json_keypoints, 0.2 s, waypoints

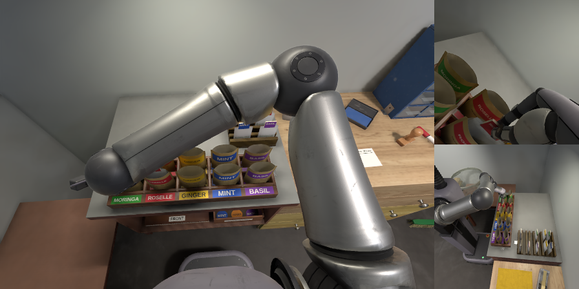R 355 143 149, 0 -1 -100, 100 -8 0, 0, tips 12 34 105, 14 45 106, 5 38 54, -8 35 49. Base. Head -4 57. Camera 121 -5 593, 54 -4 -84, -7 -100 0
{"arm": {"points": [355.4, 144.5, 269.3, 345.3, 143.7, 149.3, 365.2, 142.1, 149.3], "thumb": [12.3, 33.7, 105.4], "index": [13.6, 44.8, 105.9], "middle": [5.2, 37.8, 54.0], "ring": [-8.0, 35.1, 48.6]}, "base": [0.0, 0.0, 0.000], "head": [-0.070, 0.994]}

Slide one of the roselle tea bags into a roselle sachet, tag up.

{"arm": {"points": [355.8, 148.6, 246.8, 346.1, 146.4, 126.8, 366.0, 144.7, 126.9], "thumb": [13.6, 44.4, 102.0], "index": [16.0, 34.3, 102.8], "middle": [5.2, 37.8, 53.9], "ring": [-8.0, 35.1, 48.5]}, "base": [0.0, 0.1, 0.000]}
